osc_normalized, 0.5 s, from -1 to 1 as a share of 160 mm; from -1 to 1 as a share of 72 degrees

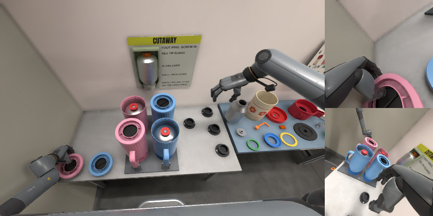R 543 -313 378, 0 0 -100, 20 98 0, 60, tips 17 8 124, 27 85 125, 6 85 125, -13 40 67. L 424 522 48, 0 0 -100, -96 -27 0, 29, tips 17 -22 123, 25 -68 125, 6 -68 125, -13 -40 61. Base. Camera 125 -4 869, 61 -3 -79, -5 -100 0

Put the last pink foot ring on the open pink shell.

[0.000, 0.000, 0.000, 0.000, 0.000, 0.000, -0.26, 0.000, 0.000, 0.000, 0.000, 0.000, 0.000, 0.000, 0.000, 0.000, 0.000, 0.000, 0.000, 0.267, -0.111, 0.471, -0.049, 0.018, 0.038, 0.69, 0.000, 0.000, 0.000, 0.000, 0.000, 0.000, 0.000, 0.000, 0.000, 0.000, -0.006, -0.020, 0.000, 0.000, 0.000]
